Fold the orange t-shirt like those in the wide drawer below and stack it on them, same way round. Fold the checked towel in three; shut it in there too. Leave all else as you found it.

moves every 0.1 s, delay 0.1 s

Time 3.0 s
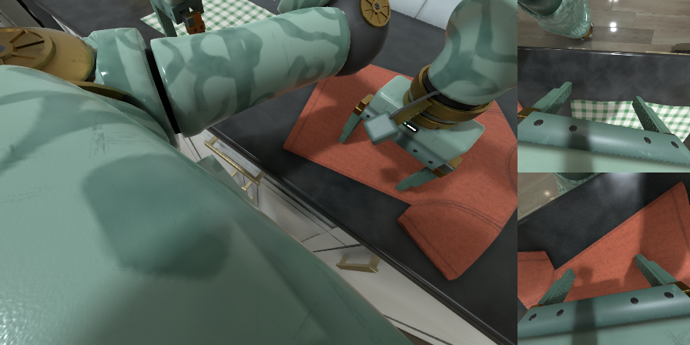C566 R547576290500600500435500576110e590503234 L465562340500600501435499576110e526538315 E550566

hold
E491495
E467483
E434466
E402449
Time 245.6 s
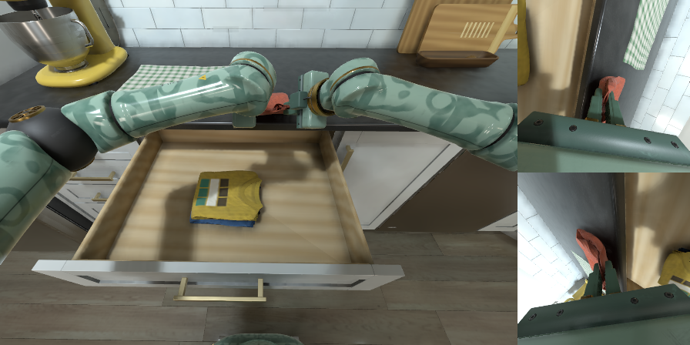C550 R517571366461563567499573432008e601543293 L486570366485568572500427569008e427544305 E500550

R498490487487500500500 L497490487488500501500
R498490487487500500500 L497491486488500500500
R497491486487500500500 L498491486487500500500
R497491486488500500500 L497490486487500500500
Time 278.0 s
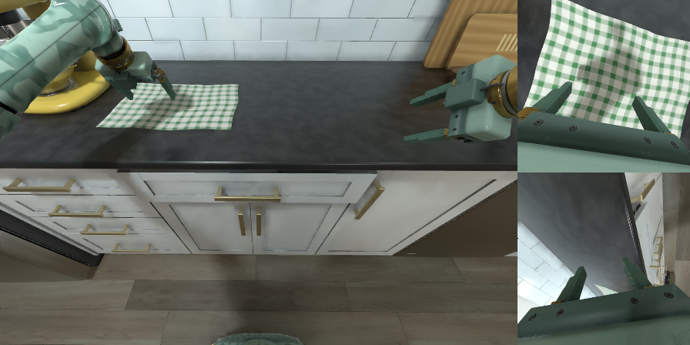C550 R575559334477576561478557421066e635529246 L419573384500591541600500500110e398542295 E500550

L488510508
L491511505499500500500
L492511505
L493512505499499500500
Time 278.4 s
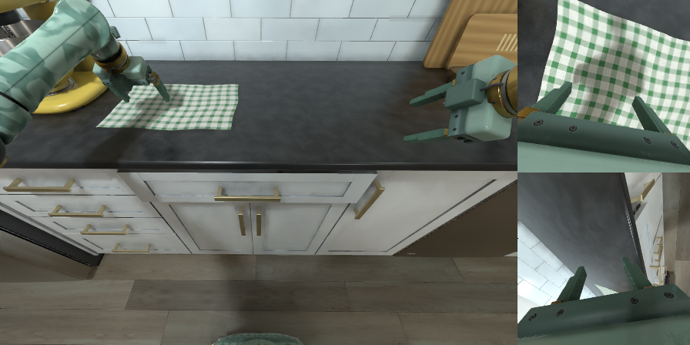C550 R575559334477576561478557421066e635529246 L415578387501592539600499500110e400543296 E500550

L493511505499499501500
L495509503
L499507500500500500500
L500507499
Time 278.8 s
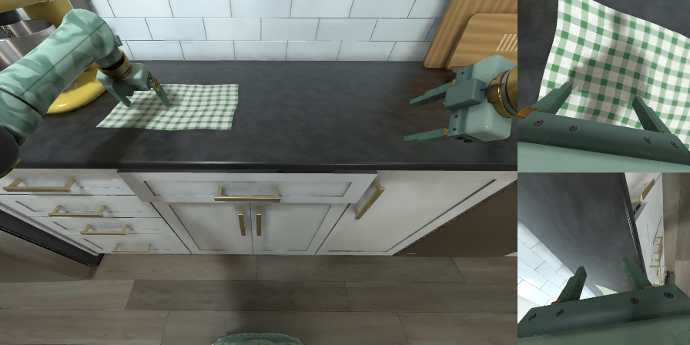C550 R575559334477576561478557421066e635529246 L413583388500593537600500500110e402544297 E500550

L500506499
hold
hold
hold
L507503497499496499500
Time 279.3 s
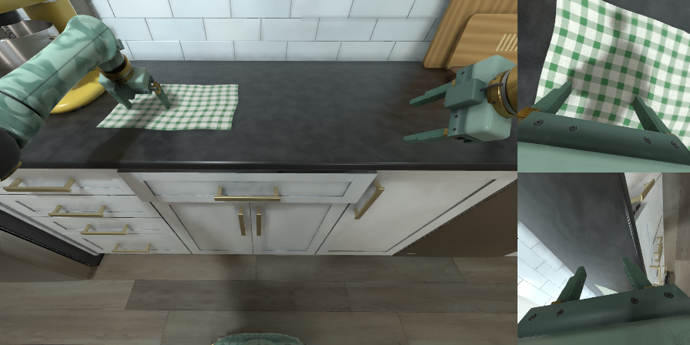C550 R575559334477576561478557421066e634529246 L412584388499593538600501500110e402545297 E500550

L514503493498492499500
L518503491498491499500
L518503491498491498500
L518503491498491498500
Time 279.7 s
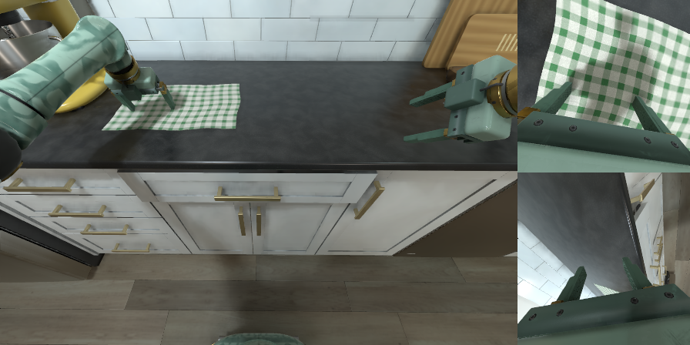C550 R575559334477576561478557421066e634529246 L418584386495593536599501511110e402545297 E500550

L519503491498491499500
L519503492498491499500
L518503492498491498500
L518503491498491498500
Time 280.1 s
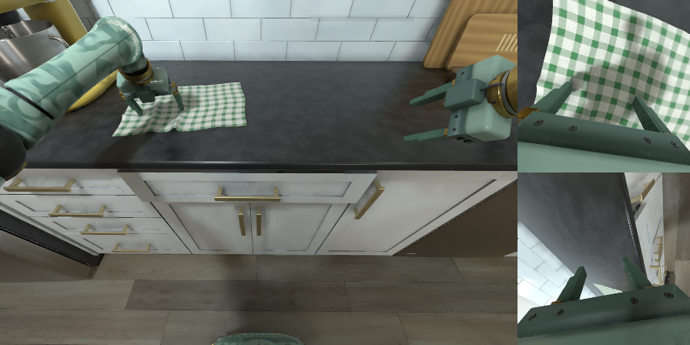C550 R575559334477576561478557421066e634529246 L425584382491594534597501525110e404545298 E500550

L519503491498491498500e504496502
L518503491498490498500
L518503491499490498500
L519503491499491498500
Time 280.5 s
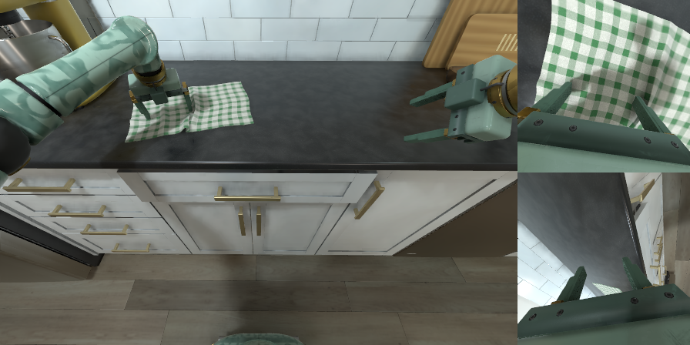C550 R575559334477576561478557421066e634529246 L434584378487594530592500540110e406543299 E500550

L517503492498492498500
L511503495499494498500
hold
hold
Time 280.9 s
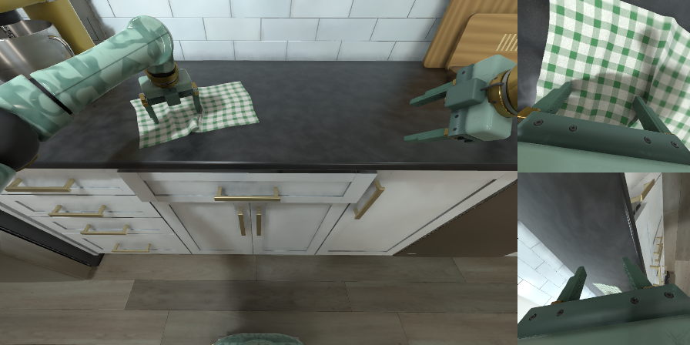C550 R575559334477576561478557421066e634529246 L438584376485595528588501547110e409543300 E500550

hold
L501503499
L501503498500500499500 B501500500
L501503496 B503500500
L502503494 B505501500
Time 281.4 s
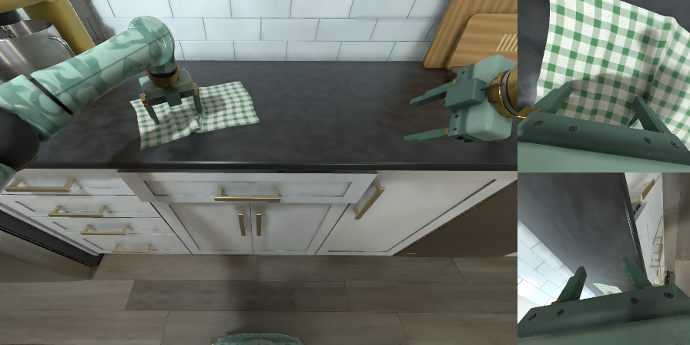C550 R575559334477576561478557421066e634529246 L438584375485595528588501547110e408543300 E500550

L502503493 B507501500
L501503491 B509501500
L501503489 B510501500
L502503488 B512501500
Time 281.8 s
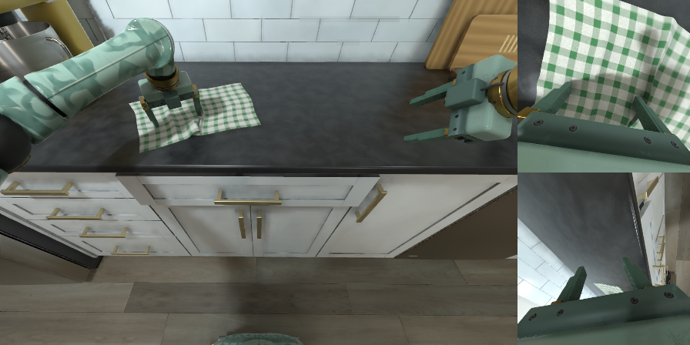C550 R575559334477576561478557421066e634529246 L439584372484595528588501547110e405543299 E500550

L502503487 B513501500
L502503486499500499500 B514501501
L502503485 B515502501
L502502484 B515502500
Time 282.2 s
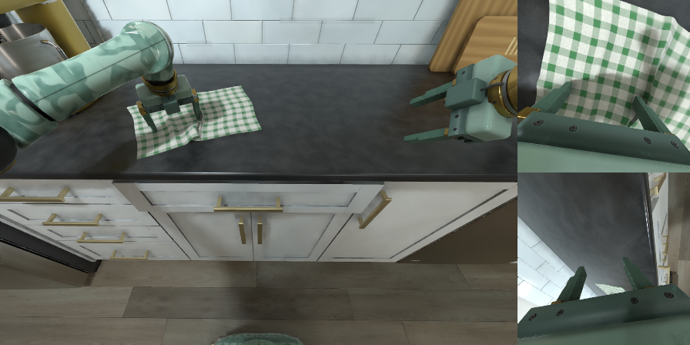C550 R575559334477576561478557421066e635529245 L440584365485595527588501547110e401543296 E500550

L501502484 B515501500
L502502484 B515501500
L502502484 B515502500
L502502485 B515502500
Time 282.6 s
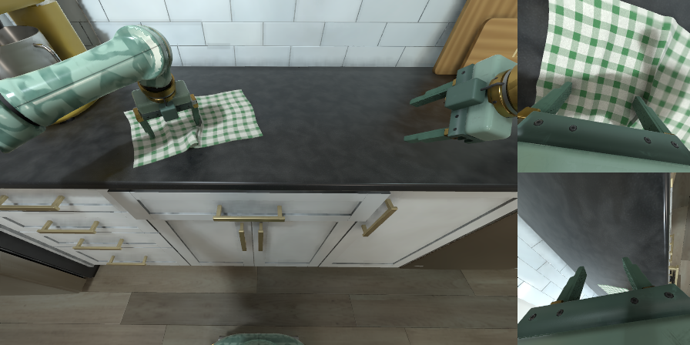C550 R575559334477576561478557421066e634529246 L441584359485595528588501547110e397542295 E500550

L501502486 B514501501
L501502487 B512501501
L501502488 B511501500
L501502489 B510501500
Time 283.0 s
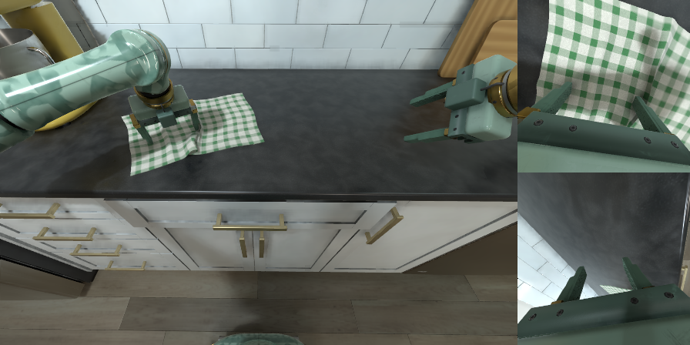C550 R575559334477576561478557421066e634529246 L441584354485595527588501547110e394542293 E500550

L501502491 B508501500
L501502494 B506501500
L500502495 B504500500
L500502497 B502500500
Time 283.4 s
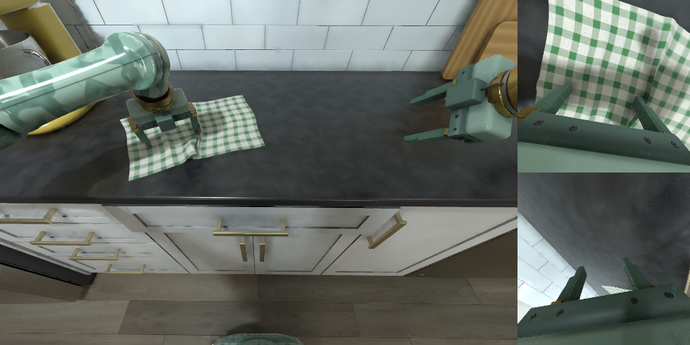C550 R575559334477576561478557421066e635529246 L442584351485595527588501547110e393541292 E500550

hold
hold
R482501505500496499492 L500500500500500500500
R466503511499492499484
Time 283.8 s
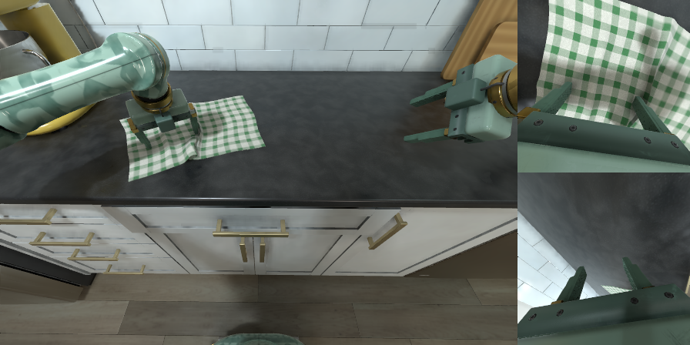C550 R572559335475576561480557421061e634528248 L442584351484595527588501547110e393541292 E500550

R459504514498491498500 L499500500
R460504513499492498492
R461504512499492498500
R460503512499491499492e479486532
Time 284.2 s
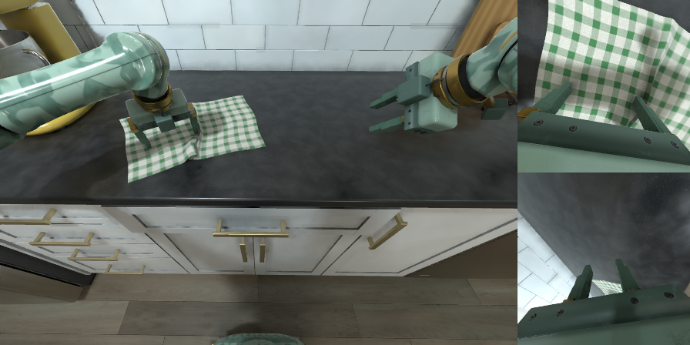C550 R555561341470578555493556417042e626522264 L442584351485595527588501547110e393541292 E500550

R460503512499491499500
R461503512499491499493
R461504512499491499500
R461504512500491498492
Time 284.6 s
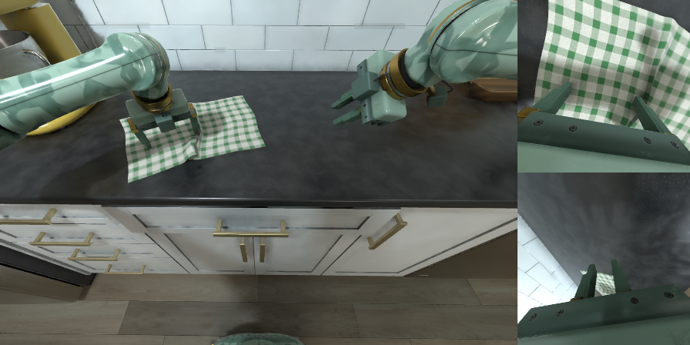C550 R537563347465580549506554416027e615518278 L442584351485595527588501547110e393541292 E500550

R461503512500491498500
R461503512499492499492
R461503512499492499500e468498524
R463504512499492499500e469499521
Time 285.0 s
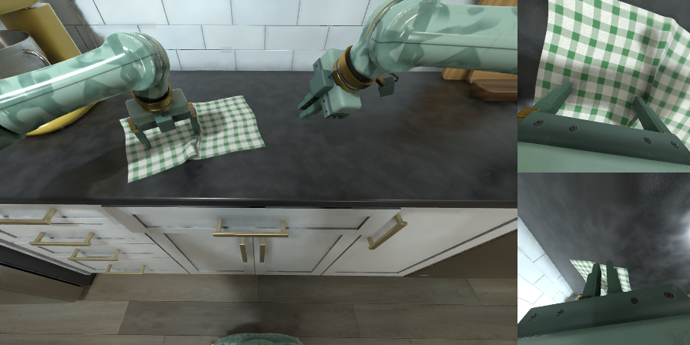C550 R520565352461582542518552417011e602517289 L442584351485595527588501547110e393541292 E500550

R466506511500493500500e471504519
R469508511500494501497e475508516
R471508511500495501500
R471509510499495501500
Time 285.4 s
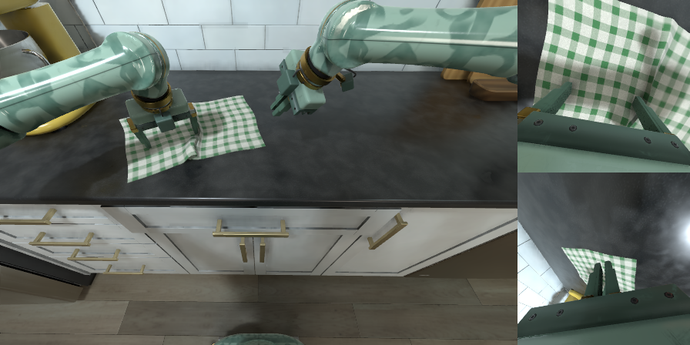C550 R505568357457582537526551418006e589519297 L442584350485595527588501547110e393541292 E500550

R471508510499495501500
R471509511500495501500
R471509511500495501500
R471509510499496501494
